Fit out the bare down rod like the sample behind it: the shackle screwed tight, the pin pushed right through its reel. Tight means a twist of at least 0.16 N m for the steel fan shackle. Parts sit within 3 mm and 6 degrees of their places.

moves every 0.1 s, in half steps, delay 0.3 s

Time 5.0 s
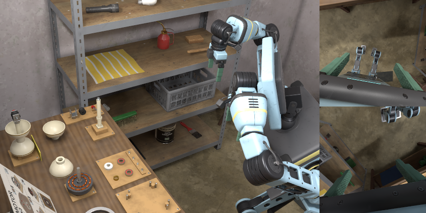C537 R569729615500600499520499402110e630696656 L578734522500600499481501598110e588715455

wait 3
R500502500e500494502 L500502500e500498498
Re501490504 Le499494496
Re499490506 Le499492496
Re499488506 Le499494496
Re499486506 Le499492494
Re499484506 Le501488494
Re499482506 Le501488494
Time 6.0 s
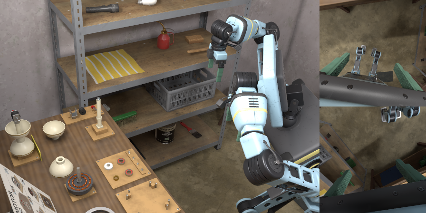C537 R569729615500600500520499402110e630695657 L578734522500600499481501598110e588714454

Re500478508 Le499486494
Re500476508 Le498486492
Re498476509 L498502500e500484492
R498502500e498476509 Le500484492
Re498474509 Le500482492
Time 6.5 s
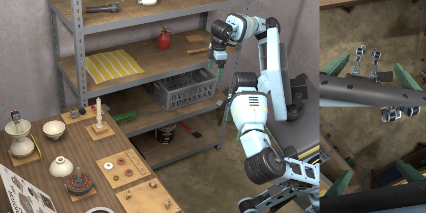C537 R569729615500600500520499402110e630690659 L578734522500600499481501598110e588710453

Re498472509 Le500482492
Re498472509 Le500482492
Re496472509 L500502500e501482494
Re495470507 Le501480494
R500502498e495468507 Le503480493
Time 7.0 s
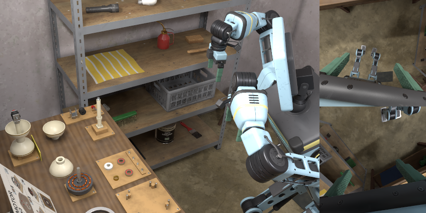C537 R569729615500600499520499402110e630683661 L578734522500600499481501598110e588706451

Re495468507 Le503478493
Re493466508 Le505478493
Re493464506 Le505476495
Re493462506 Le507476494
Re493462504 Le507474496
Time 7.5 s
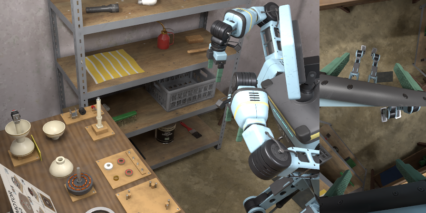C537 R569729615500600500520499402110e629675663 L578735522500600499481501598110e589700449

Re493462504 Le509474496
Re490462502 Le512474497
Re490458500 Le514472497
Re489456498 Le516470499
Re489456498 Le518468500
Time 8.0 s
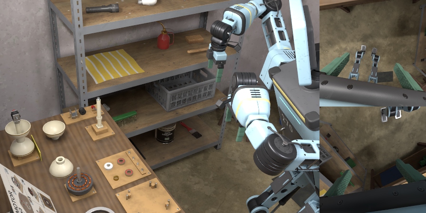C537 R569729615501600500520499402110e626664665 L578735522500600499481501598110e591693448

Re489456496 L498500500e521468502
R500498500e490460494 Le521470504
Re493468495 Le519476504
Re495476495 Le517480502
R500498500e497480497 L500498500e517482502
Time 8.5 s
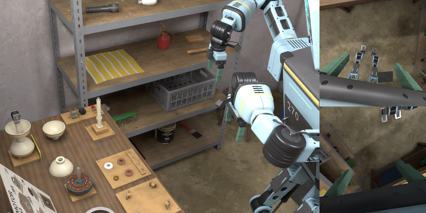C537 R569729615501600500520500402110e624652664 L578734522500600499481501598110e595685448

Re497484497 L500496500e515486503
R500496500 Le513486503
hold
R500496500e502492500 L500496500e507492503
Re502494500
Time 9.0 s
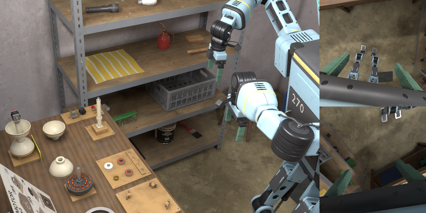C537 R569729615501600500520500402110e622645663 L578734522500600499481501598110e600679449

hold
R502502500
L500500500
hold
hold
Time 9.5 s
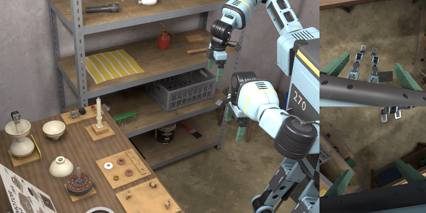C537 R569729615501600500520500402110e621644662 L578734522501600500481501598110e602678449

E496507
E485526
E471550
E464562
E470552
hold
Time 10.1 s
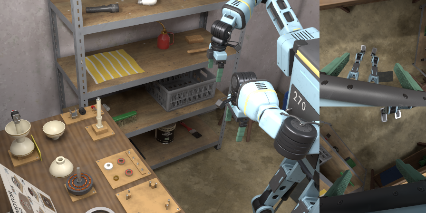C537 R569729615500600500520500402110e621644662 L578734522501600500481501598110e602678449

hold
hold
hold
hold
hold
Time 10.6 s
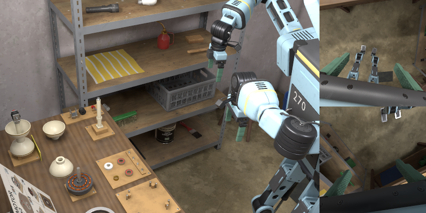C537 R569729615500600500520500402110e621644662 L578734522500600500481501598110e602678449

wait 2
R497498503499504503500
R491498510495510504500
R488496518493516505500
R483496522490524506500
R479496528488530507500
R476498531486534508500e526538535
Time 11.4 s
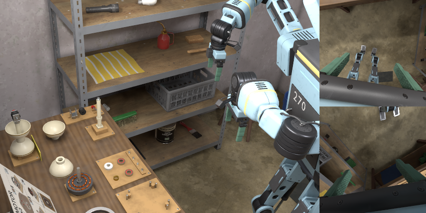C537 R568729616498600497515498401110e623645664 L578734522500600500481500598110e602678449

R473500534482540509500e531548540
R471506535480544508500e528554538
R468510534476546505500e525560537
R467518530474548504500e523570536
R465522525471548503500e516576530
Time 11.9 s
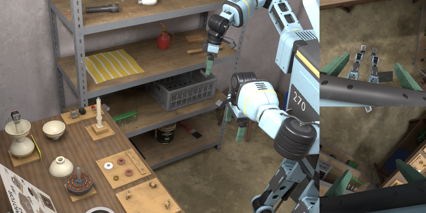C537 R561728624489598485484484403110e629653672 L578734522500600500481501598110e602678449

R463528515468546500500e510584526
R460534503467544498500e501586519
R458536491468542495500e488584509
R456540476467540492500e475586503
R452542461466536490500e470588495
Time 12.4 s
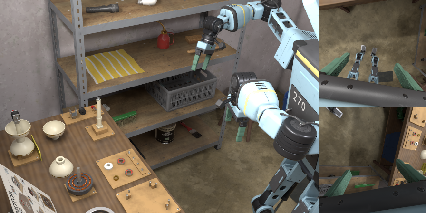C537 R552734631476591466445459427110e634673681 L578734522500600500481501598110e601678449

R449538447468532489500e460582486
R449534436471526488500e451566478
R449522423474522489500e443558471
R454524415477518485500e439554464
R455514412480516486500e440540461
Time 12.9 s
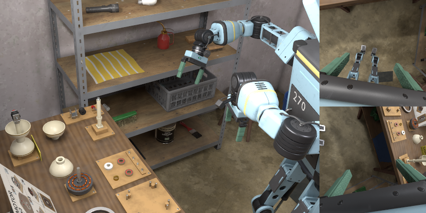C537 R539744621470580449422449465110e627697680 L578734522500600499481501598110e601678449

R459508413485512489500e441530459
R464504413487510490500e442522456
R467498416490508491500e445514457
R473496425493506492500e451506461
R478496433495504493500e458502465
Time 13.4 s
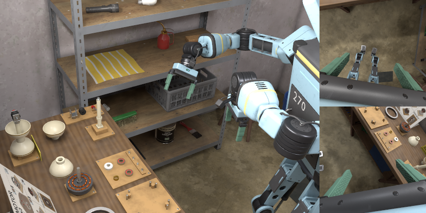C537 R527749598472574439412455487110e611710670 L578734522500600499481501598110e602678449

R482488443496504495500e466498468
R486492454497504497500e473498474
R491496467499502496500e479498480
R494498479e487498488
R496496491
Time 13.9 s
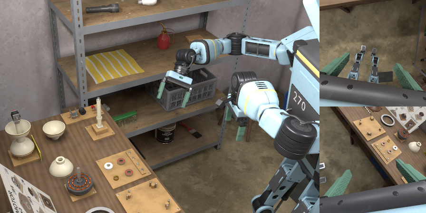C537 R520747580474572436408461494110e598712660 L578734522500600499481501598110e602678449

hold
R500498500
hold
hold
B502499500
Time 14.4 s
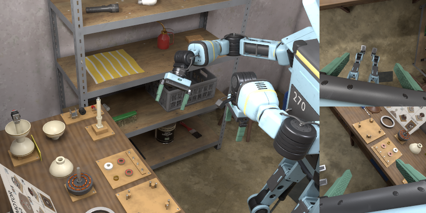C537 R519747576474572435408462494110e594711657 L578734522500600499481501598110e601678449

B508497502
B517494504
B527490506
B536487508
B544484510
B551481511
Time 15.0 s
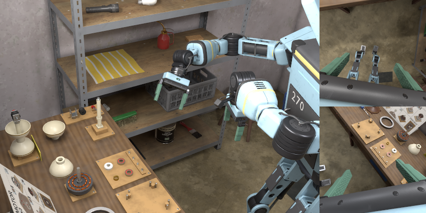C537 R516746575474572435408461494110e590711657 L576734522500600500480500598110e598678449

B556479512
B560478513
B562478514
B564478514
B563478514
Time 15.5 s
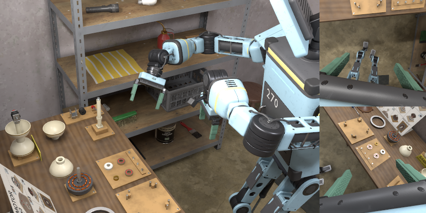C537 R488747573477572434408462490110e560711658 L550734523500600500477500597110e576678450

B561478514
B558479513
B553480511
B547482510
B539486509
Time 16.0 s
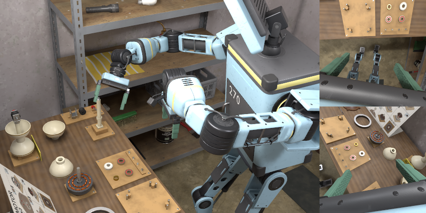C537 R450747568481572433409462485110e517711656 L514734521500600500472500596110e545678450

B531489507
B522492505
B512495503
hold
hold
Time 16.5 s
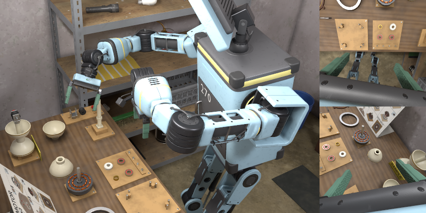C537 R423747564483572433409462482110e488711654 L489734519501600500468501595110e523678449

hold
hold
hold
hold
hold
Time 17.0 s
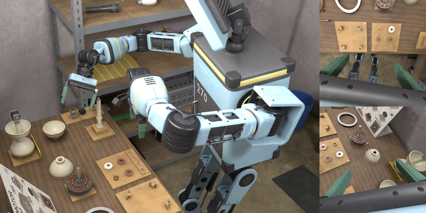C537 R421747563483572432409462482110e484711654 L487734519500600500468501595110e520678449

hold
R497508488499510496460
R494518477498522490460
R493528461494536485462
R492534448493548481500
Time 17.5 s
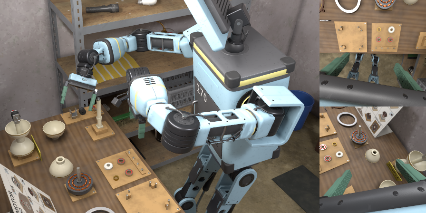C537 R420747563483572432409462482110e484711654 L487734519500600500468501595110e520678449

R492540442492556477500e486530458
R489542439492562475500e489554445
R489550437492564473500e492564432
R489558435491566471500
R487556444492556477500
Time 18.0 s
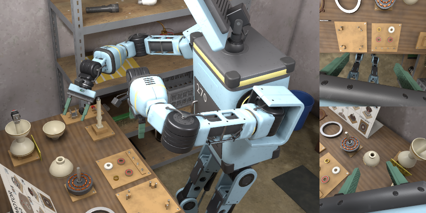C537 R418755552471572437404477518065e481716647 L487734519500600500468501595110e520678449

R491560461494536485500
R492552477498520492500
R493540489500508498500
R495524495
hold
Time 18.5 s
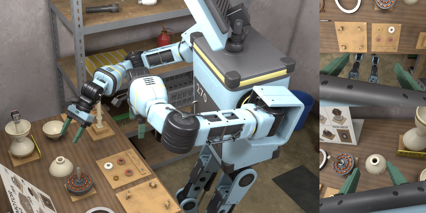C537 R415770537459576450422499563065e479729629 L487734519500600500468501595110e520678449

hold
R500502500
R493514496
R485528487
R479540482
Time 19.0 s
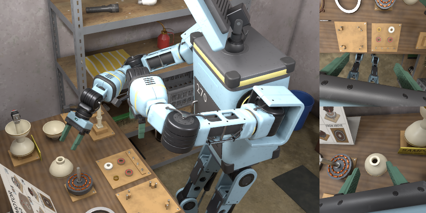C537 R414776535458576451424500565065e480732626 L487734519500600500468501595110e520678449

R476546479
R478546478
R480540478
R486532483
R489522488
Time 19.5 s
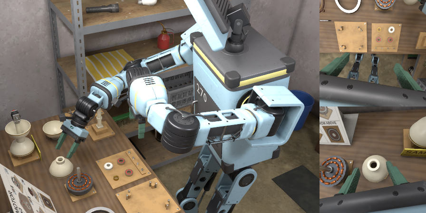C537 R409785531458577451424500565065e480734619 L487734519500600500468501595110e520678449

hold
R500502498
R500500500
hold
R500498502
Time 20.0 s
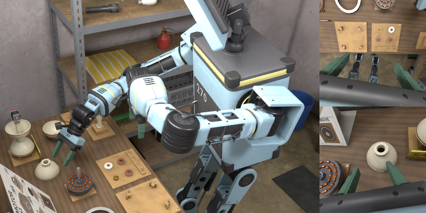C537 R406791528458576451424500566065e480736611 L487734519500600500468501595110e520678449

R506486509
R512472516500502500500
R513454521500506500500
R508438523500512500500
R483424508502526500500
R463426492501538498500
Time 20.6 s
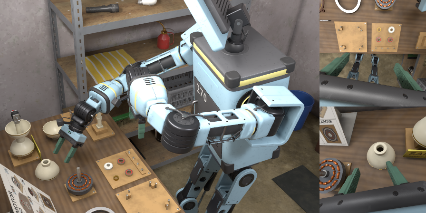C537 R408787530457576452425500566065e480735614 L487734519500600500468501595110e520678449

R461458483500534498500
R470498487500522500500
R482522492
R489522496
R495516497
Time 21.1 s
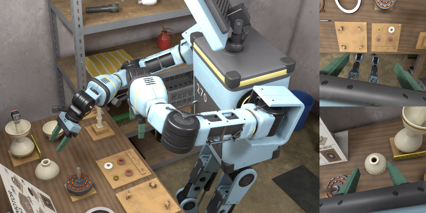C537 R402772530447577464444500583065e477730612 L487734519500600500468501595110e520678449

R500506498500502500500
hold
hold
R495514495
R487528491500498500500
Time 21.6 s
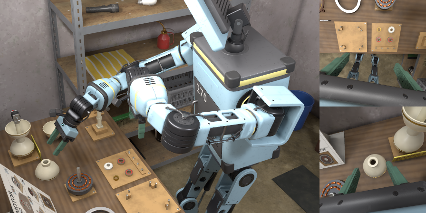C537 R400776529446577466446500584065e477731608 L487734519500600500468501595110e520678449

R482540484
R477544483
R477544483
R478538487
R483530488
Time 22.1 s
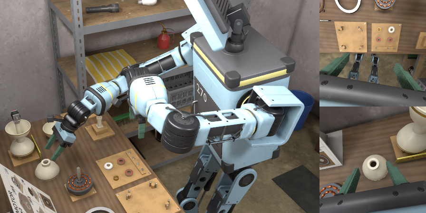C537 R397783527446577465446500584065e478732603 L487734519500600500468501595110e520678449

R487520491
R493510496
hold
hold
hold
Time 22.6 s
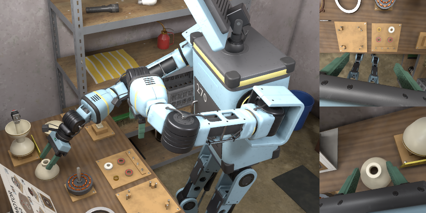C537 R392791523446577465446500584065e479731591 L487734519500600500468501595110e520678449

R502502500502498500460
R502502500502498500460
R500500500500500500460
R500498500500500500460
R500500500500500500490
R500500500500500500490
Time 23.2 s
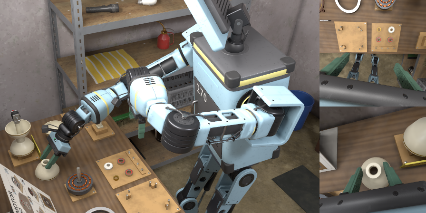C537 R391791523446577465445499584044e479731590 L487734519500600500468501595110e520678449

R500496500500500500490
R500480500
R501460504
R505436513
R512418526498498500500
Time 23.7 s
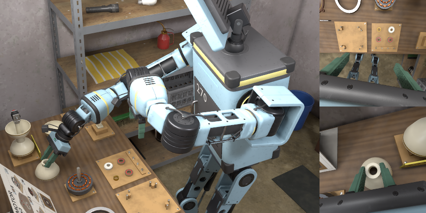C537 R392790523446577465445499584034e479731590 L487734519500600500468501595110e520678449

R524400541
R534394556500496500500
R537390561500494500500
R537390561500494498500
R539392561500494498500
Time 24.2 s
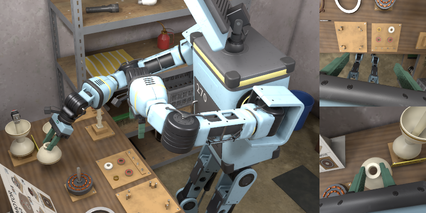C537 R396769530446576464444499583034e476728605 L487734519500600500468500595110e520678449

R539390561500494500500
R540394563500494500500
R542404566500494498500
R546422571500494498500
R549442577500494498500e525466580
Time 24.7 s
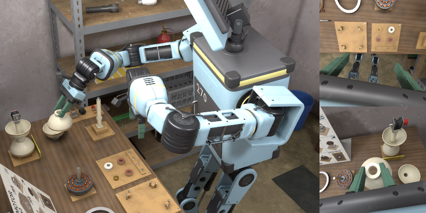C537 R407740547448576462440499580034e475719629 L487734519500600500468500595110e520678449

R553466584500494500500
R557488593500494500500
R563510600500494500500
R565526602500494498500
R559534591500494498500
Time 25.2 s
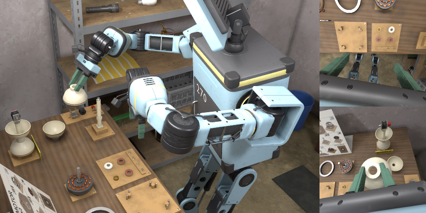C537 R421724568450576459436499577034e481710650 L487734519501600500468500595110e520678449

R549538577
R535542553502498500500
R519546528502498500500
R507554511
R501560504
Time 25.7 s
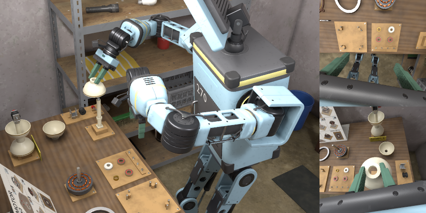C537 R436732591452577457433500574034e504702676 L487734519500600500468500595110e520678449

R500552502
R500540502
R500522502
hold
hold
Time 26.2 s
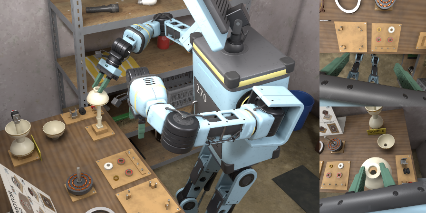C537 R438746594453577457433500574034e509701679 L487734519500600500468501595110e520678449

hold
R501508496
R502516493
R504520493
R504520493
R503520495
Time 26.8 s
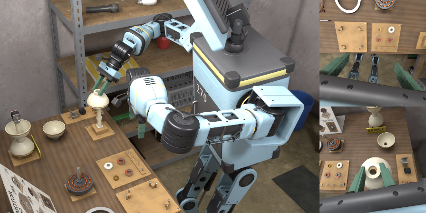C537 R438749593452577457433500574034e509702679 L487734519500600500468501595110e520678449

R500518498
R500520500
R500522500
R500526500
R500532500
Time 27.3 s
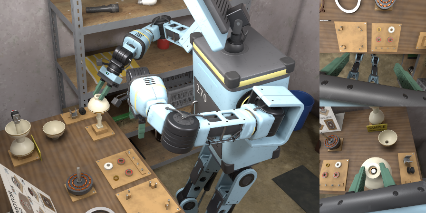C537 R439754592452577457433500574034e508704678 L487734519500600500468501595110e520678449

R500546500
R500558500
R500564500e496518493
R502564500
R500554500
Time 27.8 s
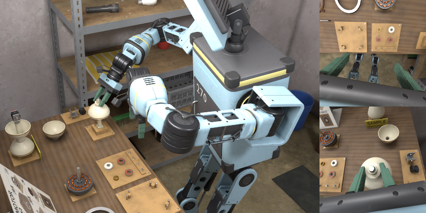C537 R439764592453577457433500574034e508707678 L487734519500600500468501595110e520678449

R502546500
R500530500
R500520500
R502512500
hold
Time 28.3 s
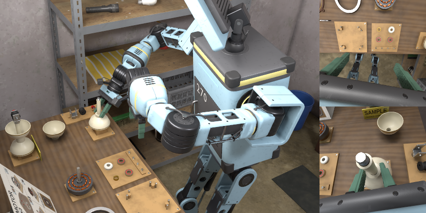C537 R439779592452577457433500574034e507713675 L487734519500600500468501595110e520678449

hold
R500500500500500500500
hold
hold
hold
R500500500500500500522
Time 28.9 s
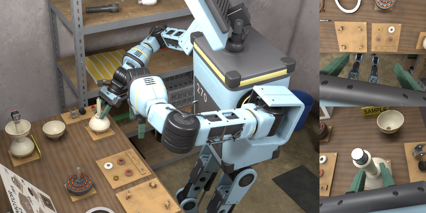C537 R438780592452576457433499574034e507714675 L487734519501600500468501595110e520678449

hold
hold
hold
hold
hold
R500484500500500498500
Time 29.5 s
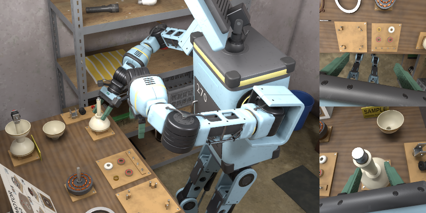C537 R439780592452576457433499574056e507714675 L487734519500600500468501595110e520678449

R500464500
R500438500
R500416500
R498394500
R492386500500500500540
R464406496501498498540
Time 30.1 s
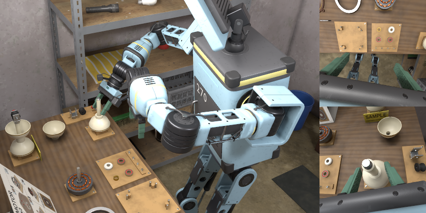C537 R439770592452577457433500574056e507711676 L487734519500600500468501595110e520678449

R434438491503498497540
R406474485503498495531
R391504485503498495500
R396540486503498495500
R407568487505498495500e448538430
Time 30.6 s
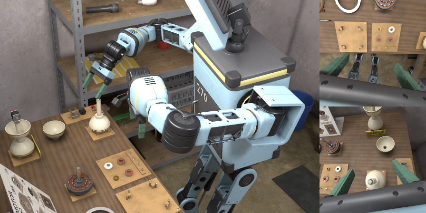C537 R428747591454578458432500573101e504706675 L487734519500600500468501595110e520678449

R415588487505498495500
R423592488503498497500
R442592489504498499500
R461582491
R478562493
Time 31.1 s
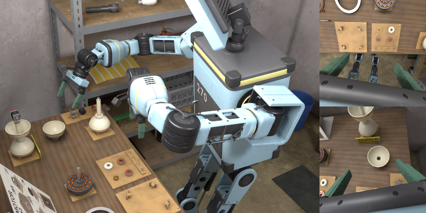C537 R402761587460581458430502571110e488717656 L487734519500600500468501595110e520678449

R491546496502502500500
R496524499
hold
hold
hold
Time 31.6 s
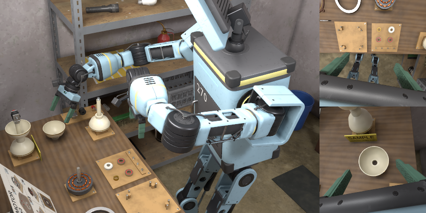C537 R394778585460582460430501571110e483725643 L487734519500600500468501595110e520678449

R495514495
R489528488500500502500
R484540483
R479546480
R478546478
R483540481
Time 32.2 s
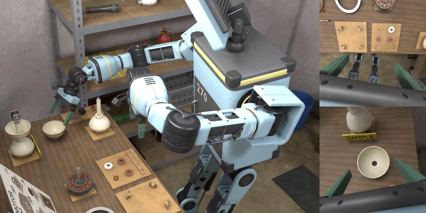C537 R393781584460582460430500571110e483726640 L487734519500600500468501595110e520678449

R487530487
R489520490
R494510493
hold
hold
